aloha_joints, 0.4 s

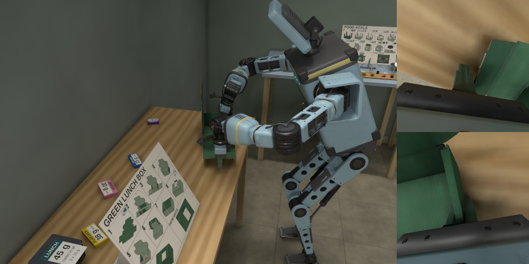R joints 98 32 -87 107 53 -82 76, 526 -112 24, 37 1 -93, 2 -100 0, 9. L joints 106 51 -93 97 83 -81 47, 517 294 27, -1 0 -100, 2 -100 0, 0. Torso joints 414. Base. Camera 550 1523 904, 4 -87 -50, -100 -4 -2
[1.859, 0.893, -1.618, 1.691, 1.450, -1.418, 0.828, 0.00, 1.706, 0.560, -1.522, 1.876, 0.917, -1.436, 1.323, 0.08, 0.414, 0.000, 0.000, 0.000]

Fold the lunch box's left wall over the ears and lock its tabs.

[1.887, 0.832, -1.594, 1.716, 1.459, -1.469, 0.908, 0.00, 1.692, 0.561, -1.534, 1.869, 0.887, -1.412, 1.323, 0.00, 0.414, 0.000, 0.000, 0.000]
